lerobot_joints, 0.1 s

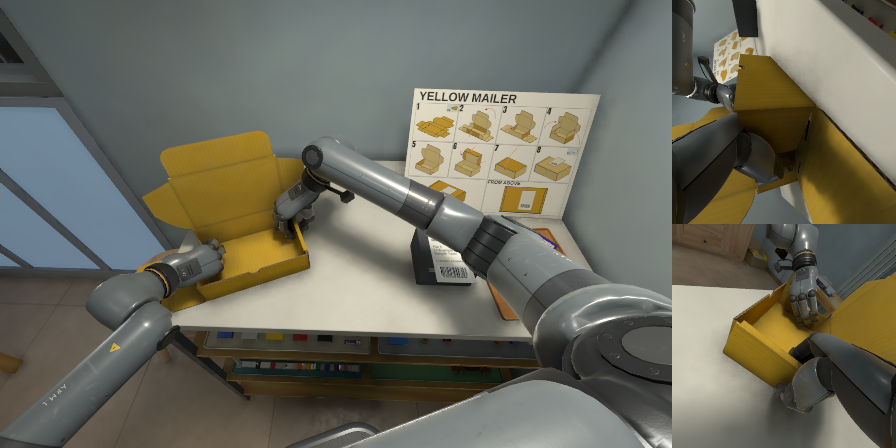R joints 43 33 -41 83 82 -74 -54, 582 -63 25, 1 0 -100, -6 100 0, 4, tips 17 39 121, 25 59 123, 6 60 123, -14 63 120. L joints 7 50 -39 115 26 -24 -47, 570 150 24, 80 6 -60, -9 100 -2, 0, tips 16 -40 122, 24 -54 125, 6 -53 124, -13 -52 120. Torso joints 691. Base. Head -17 50. Camera 122 -23 591, 62 -19 -77, -29 -96 0
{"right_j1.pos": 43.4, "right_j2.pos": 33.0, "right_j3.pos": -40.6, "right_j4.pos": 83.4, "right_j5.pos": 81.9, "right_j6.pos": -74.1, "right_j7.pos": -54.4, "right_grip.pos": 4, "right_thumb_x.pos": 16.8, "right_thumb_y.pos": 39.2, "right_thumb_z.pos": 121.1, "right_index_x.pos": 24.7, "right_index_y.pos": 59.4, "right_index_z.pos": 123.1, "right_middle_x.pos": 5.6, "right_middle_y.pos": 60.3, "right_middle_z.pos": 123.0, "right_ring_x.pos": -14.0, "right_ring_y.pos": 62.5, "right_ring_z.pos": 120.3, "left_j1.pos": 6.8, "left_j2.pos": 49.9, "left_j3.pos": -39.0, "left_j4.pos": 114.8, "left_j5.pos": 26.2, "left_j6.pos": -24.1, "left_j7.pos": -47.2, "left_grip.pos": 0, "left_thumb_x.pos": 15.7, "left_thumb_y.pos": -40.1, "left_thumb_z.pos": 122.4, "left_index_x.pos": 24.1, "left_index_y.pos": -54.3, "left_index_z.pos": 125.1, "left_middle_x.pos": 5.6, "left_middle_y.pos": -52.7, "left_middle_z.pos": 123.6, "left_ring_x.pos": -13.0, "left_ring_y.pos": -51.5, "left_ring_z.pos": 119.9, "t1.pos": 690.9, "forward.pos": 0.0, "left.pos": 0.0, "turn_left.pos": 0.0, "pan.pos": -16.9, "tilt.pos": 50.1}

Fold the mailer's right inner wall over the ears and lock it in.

{"right_j1.pos": 43.8, "right_j2.pos": 32.5, "right_j3.pos": -40.8, "right_j4.pos": 82.8, "right_j5.pos": 81.9, "right_j6.pos": -74.0, "right_j7.pos": -54.5, "right_grip.pos": 0, "right_thumb_x.pos": 17.8, "right_thumb_y.pos": 45.2, "right_thumb_z.pos": 119.1, "right_index_x.pos": 24.7, "right_index_y.pos": 56.4, "right_index_z.pos": 122.1, "right_middle_x.pos": 5.6, "right_middle_y.pos": 59.3, "right_middle_z.pos": 123.0, "right_ring_x.pos": -14.0, "right_ring_y.pos": 62.5, "right_ring_z.pos": 119.3, "left_j1.pos": 6.1, "left_j2.pos": 49.3, "left_j3.pos": -39.3, "left_j4.pos": 113.6, "left_j5.pos": 25.5, "left_j6.pos": -22.4, "left_j7.pos": -48.0, "left_grip.pos": 0, "left_thumb_x.pos": 16.8, "left_thumb_y.pos": -48.1, "left_thumb_z.pos": 120.4, "left_index_x.pos": 23.1, "left_index_y.pos": -47.3, "left_index_z.pos": 123.1, "left_middle_x.pos": 5.6, "left_middle_y.pos": -50.7, "left_middle_z.pos": 122.6, "left_ring_x.pos": -13.1, "left_ring_y.pos": -50.7, "left_ring_z.pos": 119.8, "t1.pos": 690.4, "forward.pos": 0.0, "left.pos": 0.0, "turn_left.pos": 0.0, "pan.pos": -16.8, "tilt.pos": 50.0}
